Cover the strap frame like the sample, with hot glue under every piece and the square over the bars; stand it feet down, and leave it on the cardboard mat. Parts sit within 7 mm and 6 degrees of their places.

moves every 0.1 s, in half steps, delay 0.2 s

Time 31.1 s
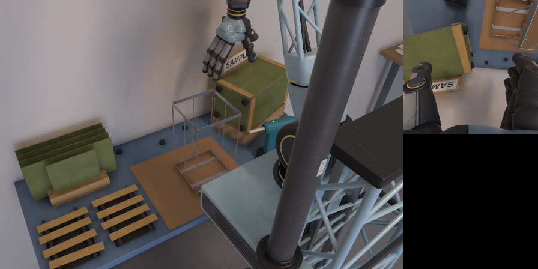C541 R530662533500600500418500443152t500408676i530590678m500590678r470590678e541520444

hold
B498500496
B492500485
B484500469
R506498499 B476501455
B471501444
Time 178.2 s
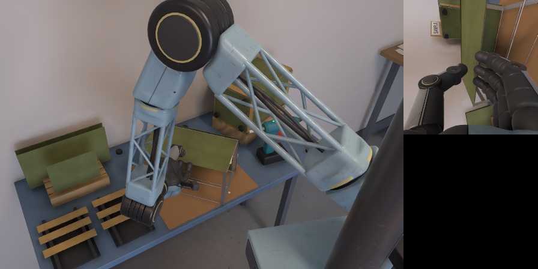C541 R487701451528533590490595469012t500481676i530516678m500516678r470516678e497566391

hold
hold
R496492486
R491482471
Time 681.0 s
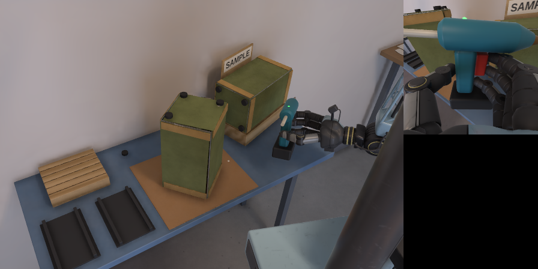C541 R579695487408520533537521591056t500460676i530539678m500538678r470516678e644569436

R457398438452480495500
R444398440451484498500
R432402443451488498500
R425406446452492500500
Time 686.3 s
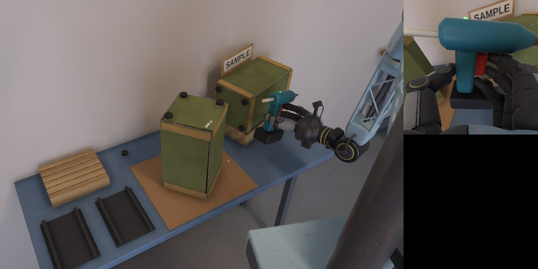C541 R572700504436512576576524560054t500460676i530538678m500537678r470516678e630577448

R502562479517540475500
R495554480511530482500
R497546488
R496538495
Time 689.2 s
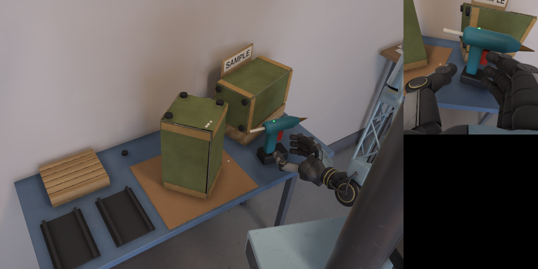C541 R579713480442522579578489561048t500463676i530534679m500534678r470532678e637582448

R490438487491466484500t500504499i500496499m500497499r500496499
R483432486492466486500t500502500i500498500m500497500r500499500
R474426486492464486500t500503499i500498499m500498499r500499499
R471424485492464488500t500505499i500497500m500498500r500498500
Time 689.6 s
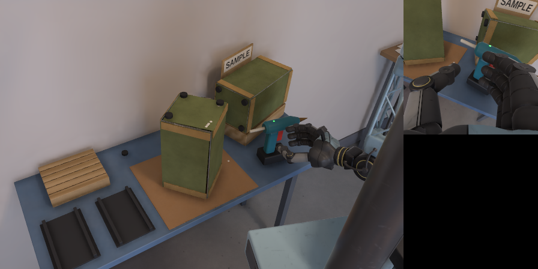C541 R578702477430533563562486577042t500467676i530531678m500532678r470529678e630564439

R469424485492464488500t500500501i500499500r500501500
R454418486492460488500t500499500i500501500
R438410484492456486500
R423404484493452485500t500499500i500501500
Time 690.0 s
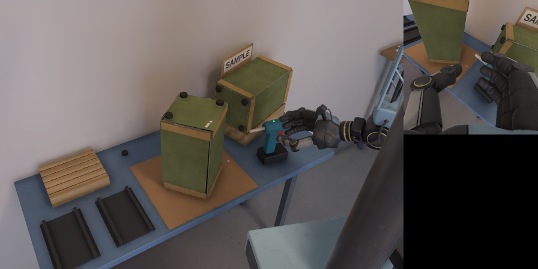C541 R570684472419544538536486592036t500470676i530528678m500529678r470528678e615538420

R399400486495446485500
R374402489497440484500
R353414494501438482500
R342430501504440480500
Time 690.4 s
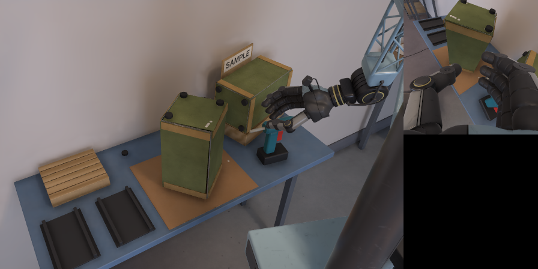C541 R555666469416553510504488599037t500469676i530529678m500529678r470529678e603528408

R343452507509444481500
R344472514513450481500e421514520
R346492519515454480500e416524532
R350504522517456479500e412534538
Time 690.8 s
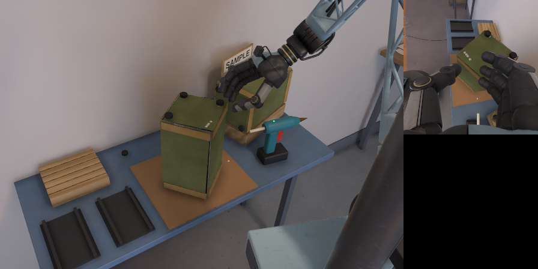C541 R523651467428566476459488590037t500469676i530529678m500529678r470529678e587524403

R354518526521458479500e407542542
R358532531523460479500e400550541
R360544535525462478500e391562540
R364558539528462479500e382572536
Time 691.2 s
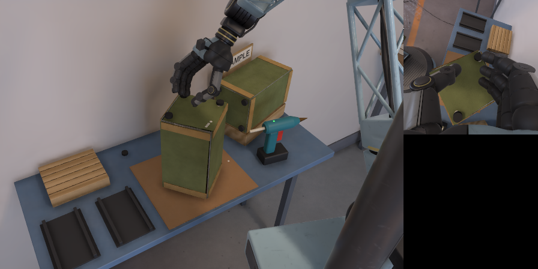C541 R491652472451579464429487569037t500469676i530529678m500529678r470529678e568531411

R372570542530464478500
R386578543530466480500
R397584544529468482500
R411588547528468483500
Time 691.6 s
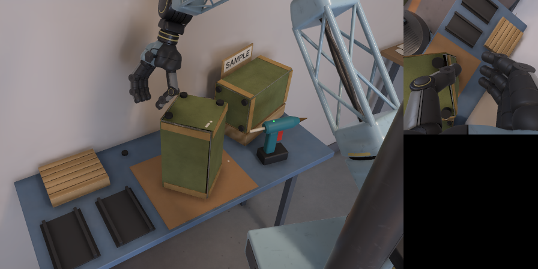C541 R459666481478593471409491540037t500469676i530529678m500529678r470529678e536552421

R423596548528468483500
R435604549528466485500
R448614550526462488500
R459622551525460491500
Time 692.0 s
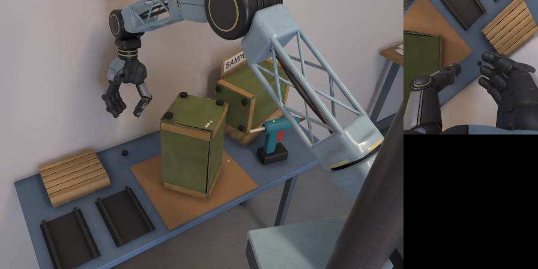C541 R442683490495599485402497518037t500469676i530529678m500529678r470529678e519569423

R473626547517456494500
R486620537511454500500
R501606530502456505500
R508586518495462509500
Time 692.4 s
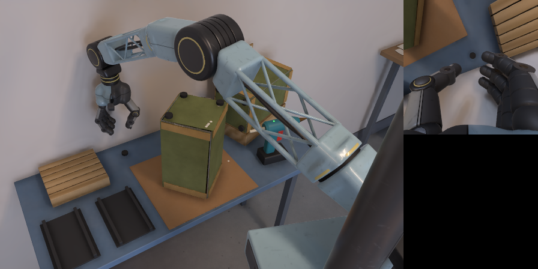C541 R431708500505600500401505488037t500469676i530529678m500529678r470529678e506594426

R509554511494474507500
R506524504
hold
hold
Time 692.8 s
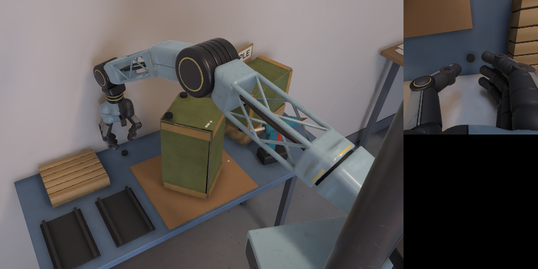C541 R431726504501600499408501462037t500469676i530529678m500529678r470529678e507608432

hold
R503500501
hold
R503500501
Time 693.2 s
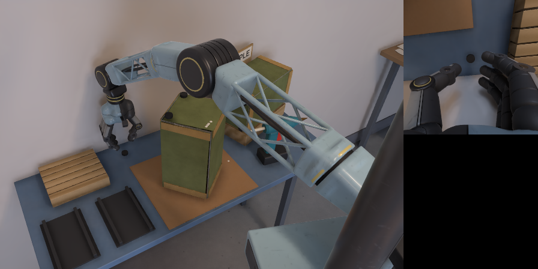C541 R431727504500600500408500461037t500469676i530529678m500529678r470529678e507608433

hold
hold
hold
R503532501499500503500e496518502
R503564501
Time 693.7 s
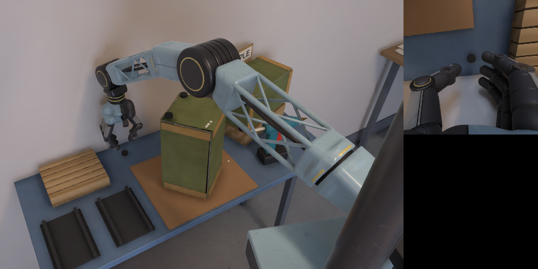C541 R431727504500600500408500461037t500469676i530529678m500529678r470529678e507607433

R503570501499500503500
R498550501t500501500i500499500m500499500r500499500
R502530499t500502500
R500522500t500505499i500498500m500498500r500498500
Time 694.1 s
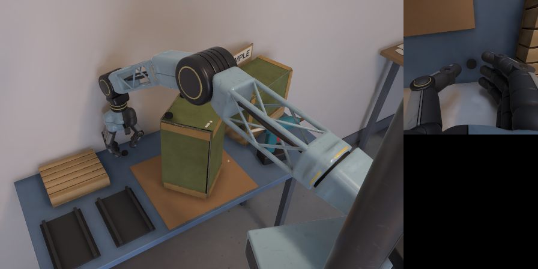C541 R432738505499600499408498461037t500469676i530529678m500529678r470529678e506616434

R500510500t500501500i500500501m500501500r500501500
Rt500503500i500499500m500499500r500499500
Rt500499501
hold
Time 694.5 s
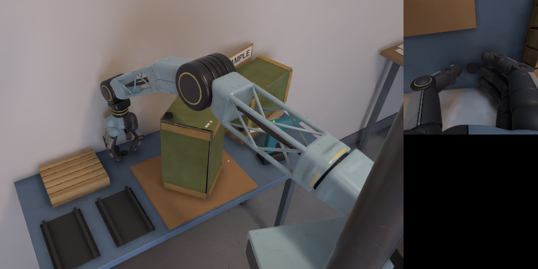C541 R432741505499600499408499461033t500471675i530528678m500528678r470528678e506618434

Rt500500501i500498500
Rt500501500i500499500
Rt500504499i500498500m500499500r500498500
Rt500507498i500497499m500497499r500497499
Rt500507498i500497499r500497499
Rt500506498i500497499r500497499
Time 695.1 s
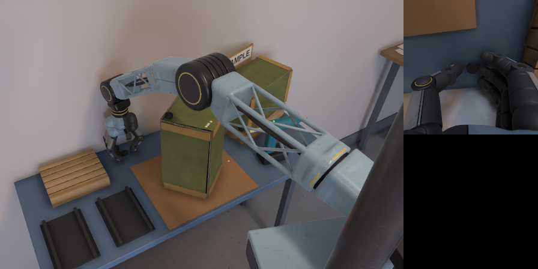C541 R432741505499600499408499461030t500473675i530525678m500526677r470526678e506618434

Rt500504499m500498500r500498500
Rt500503500i500498500
Rm500498500
Rt500502500i500498500r500498500
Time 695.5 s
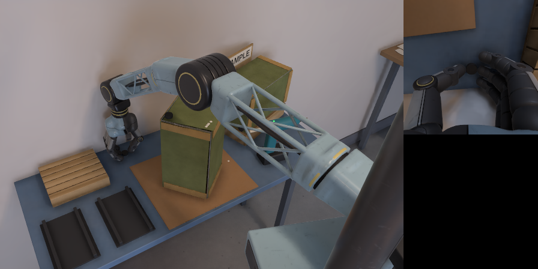C541 R432742504498600499408498461022t500478673i530523677m500524677r470524677e506618434

Rt500502500i500498500m500498500
R500500500t500502500m500498500r500498500
R500480500t500502500
R500456500t500503500i500498500m500497500r500498500
R502432499
R506420495m500496499
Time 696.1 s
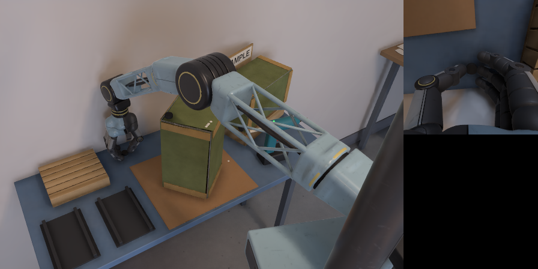C541 R432739505498600499408498461020t500480674i530521677m500523677r470522677e507614434

R511402491t500503499i500498500m500495499r500498500
R519388483
R528382474t500504499
R534384469r500499500
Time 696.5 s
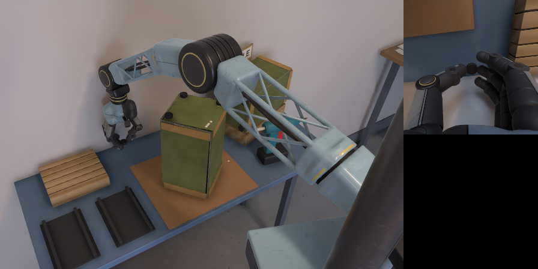C541 R433724504498600499408498461019t500480674i530519677m500523678r470520677e509602432

R542386466i500499500m500495499e546392475
R548386461r500499500e572394489
R554386458m500494499e593402502
R559386456499498498500i500499500e590404490
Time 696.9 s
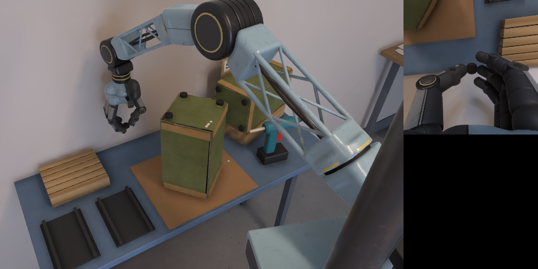C541 R440699497498600500408498461019t500481674i530518677m500523678r470519677e517577427

R562392452t500504499r500499500e575404466
R566398448502498499500m500494498e567404450
R574406449502496499500e568408443
R585416451502496499500m500493498
